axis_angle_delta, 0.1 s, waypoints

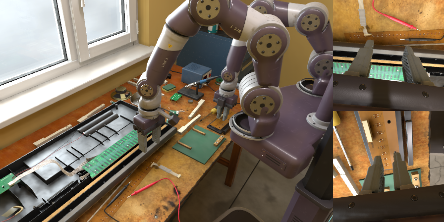R 356 -62 824, 0 0 -100, -98 -22 0, 20. L 285 400 948, 0 0 -100, -17 98 0, 50. Base. Camera -272 793 1553, 63 -52 -57, -62 -79 4

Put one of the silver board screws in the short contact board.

right position: -5.7 6.5 -0.2; rotation: 0.18 0.29 -0.94 1.2; gripper: 1.9
left position: 0.0 0.0 0.0; rotation: 0.95 -0.28 0.15 0.7
base: 0.0 0.0 0.0
